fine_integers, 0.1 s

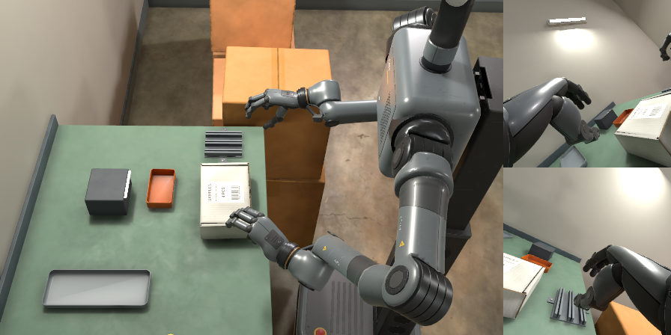R 442 -199 156, 58 19 -79, 81 -7 58, 50, tips 17 13 124, 27 80 125, 6 80 125, -13 40 67. L 428 217 189, 65 -42 -64, -55 31 -77, 50, tips 16 -14 123, 27 -80 125, 6 -80 124, -16 -80 121. Base. Camera 346 978 1332, 6 -64 -77, -99 -13 3
44239,-19882,15594,19350,19204,8367,5007,1694,1325,12413,2653,7968,12473,560,7996,12503,-1309,4017,6691,42752,21684,18893,-12521,22005,-10562,4951,1642,-1377,12299,2654,-7965,12453,560,-7992,12436,-1558,-8041,12127,0,0,0

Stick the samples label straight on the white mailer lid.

done
